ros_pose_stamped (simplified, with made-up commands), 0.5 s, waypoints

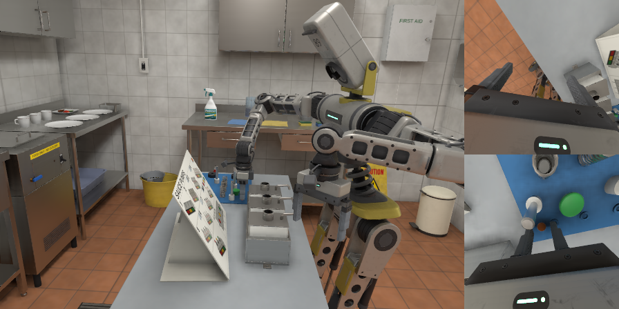R 359 -267 30, 0 0 -100, -24 -97 0, 34. L 310 380 233, 1 0 -100, 55 -84 0, 110. Base. Camera 629 1033 607, -16 -94 -29, -99 16 2
right_pose: {position: {x: 0.3586, y: -0.2668, z: 0.0301}, orientation: {x: 0.992, y: -0.123, z: -0.001, w: 0.000}}
right_gripper: {position: 0.0343}
left_pose: {position: {x: 0.3097, y: 0.3798, z: 0.2329}, orientation: {x: 0.958, y: 0.285, z: 0.003, w: 0.001}}
left_gripper: {position: 0.1100}
base: {forward: 0.0000, left: 0.0000, turn_left: 0.000}

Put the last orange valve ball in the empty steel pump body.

right_pose: {position: {x: 0.3590, y: -0.2666, z: 0.0199}, orientation: {x: 0.993, y: -0.122, z: 0.001, w: 0.001}}
right_gripper: {position: 0.0114}
left_pose: {position: {x: 0.3095, y: 0.3798, z: 0.2330}, orientation: {x: 0.958, y: 0.286, z: 0.003, w: 0.001}}
base: {forward: -0.0001, left: 0.0000, turn_left: 0.000}
